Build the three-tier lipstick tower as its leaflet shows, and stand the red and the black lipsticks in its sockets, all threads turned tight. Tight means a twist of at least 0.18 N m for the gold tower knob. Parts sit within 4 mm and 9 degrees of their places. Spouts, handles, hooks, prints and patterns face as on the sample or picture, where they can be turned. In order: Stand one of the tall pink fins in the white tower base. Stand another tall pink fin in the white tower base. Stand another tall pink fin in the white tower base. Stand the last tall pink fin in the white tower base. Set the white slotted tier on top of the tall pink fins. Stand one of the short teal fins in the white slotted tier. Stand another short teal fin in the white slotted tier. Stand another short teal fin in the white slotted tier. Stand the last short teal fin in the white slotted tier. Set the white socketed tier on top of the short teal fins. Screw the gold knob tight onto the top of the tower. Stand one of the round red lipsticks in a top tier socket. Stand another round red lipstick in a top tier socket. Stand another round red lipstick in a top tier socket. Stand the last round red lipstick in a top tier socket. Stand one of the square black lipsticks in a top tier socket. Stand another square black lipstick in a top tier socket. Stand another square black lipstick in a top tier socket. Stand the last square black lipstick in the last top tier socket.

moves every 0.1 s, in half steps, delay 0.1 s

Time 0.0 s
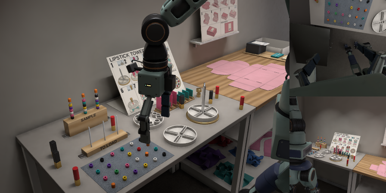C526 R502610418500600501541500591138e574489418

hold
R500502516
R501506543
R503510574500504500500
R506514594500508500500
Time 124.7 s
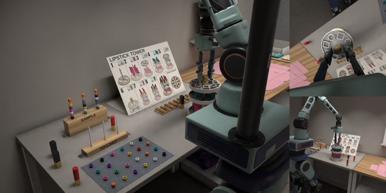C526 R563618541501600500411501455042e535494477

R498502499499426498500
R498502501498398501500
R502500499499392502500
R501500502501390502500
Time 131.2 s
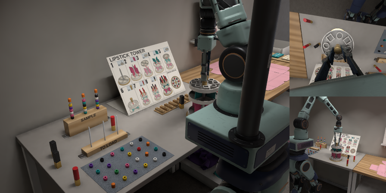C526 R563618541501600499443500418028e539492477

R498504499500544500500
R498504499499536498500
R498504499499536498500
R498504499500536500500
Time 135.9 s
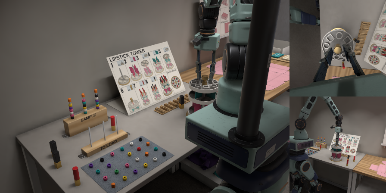C526 R563619541502600500411502545042e569487478

R500500500500500500460
R500500500500500500460
R500500500500500500460
hold
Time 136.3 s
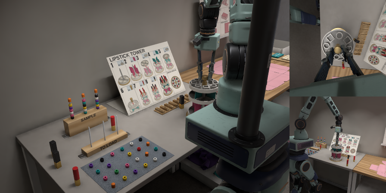C526 R563619541501600500411501545029e569487478

hold
hold
R499500498500522500500
R499500498500564500500
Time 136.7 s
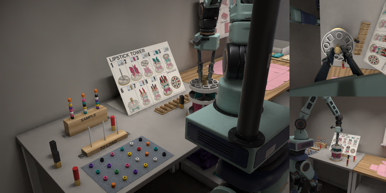C526 R563619541501600499414501550028e569487478

R499500498502596499500
R499500498502608499500
R500500500502594499500
R500500500500566500500
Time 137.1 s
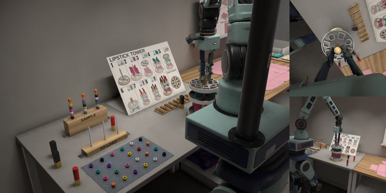C526 R563619540501600499468501595028e566487477

R498500501500546500500
R498500501502538499500
R498500501502536499500
R498500501500536500500
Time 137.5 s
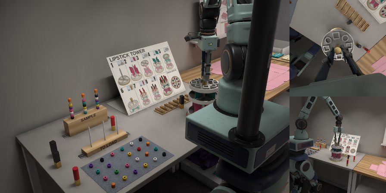C526 R563619540502600499500501600028e564487477

R498502501502550499500
R498502501502578499500
R498502501502598499500
R498502501502606499500
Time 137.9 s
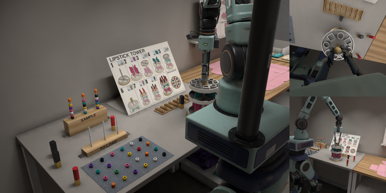C526 R563619540501600499552500586028e562487478

R498502501502608499500
R498502501503612497500
R498502501503596497500
R499502502502566499500
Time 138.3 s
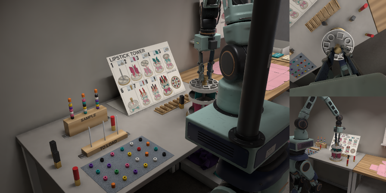C526 R563619540501600499597499524028e558488477

R499502502500544500500
R499502502500536500500
R499502502502536499500
R499502502502536499500
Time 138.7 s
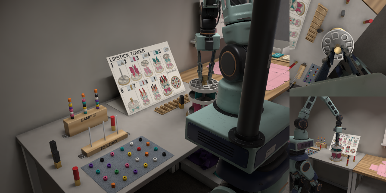C526 R563619540501600499600499493028e556488477

R499502502502550499500
R499502502501578498500
R499502502501602498500
R498502501501608498500
